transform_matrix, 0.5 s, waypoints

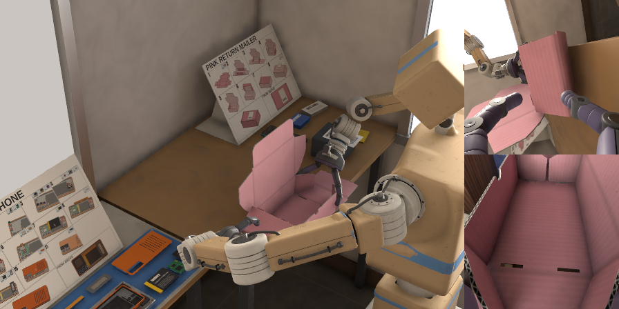R 404 -117 839, -2 81 -58, 100 2 0, 126, tips 0 -81 142, 0 80 142. L 409 210 908, -8 -94 -34, 20 32 -93, 44, tips 0 31 146, 0 -30 147. Base. Camera -374 1376 2135, 48 -67 -57, -81 -59 0
right matrix: -0.014 1.000 -0.019 0.404 0.581 0.023 0.813 -0.117 0.814 0.001 -0.581 0.839; gripper: 0.126; thumb: 0.000 -0.081 0.142; index: 0.000 0.080 0.142
left matrix: -0.977 0.198 -0.078 0.409 0.140 0.319 -0.937 0.210 -0.161 -0.927 -0.340 0.908; gripper: 0.044; thumb: 0.000 0.031 0.146; index: 0.000 -0.030 0.147
base: 0.000 0.000 0.000

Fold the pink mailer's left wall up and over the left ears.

right matrix: -0.009 1.000 -0.021 0.404 0.579 0.022 0.815 -0.117 0.816 -0.005 -0.579 0.838; thumb: 0.000 -0.070 0.147; index: 0.000 0.064 0.148
left matrix: -1.000 0.000 -0.022 0.410 0.021 0.146 -0.989 0.203 0.003 -0.989 -0.146 0.870; gripper: 0.046; index: 0.000 -0.031 0.147
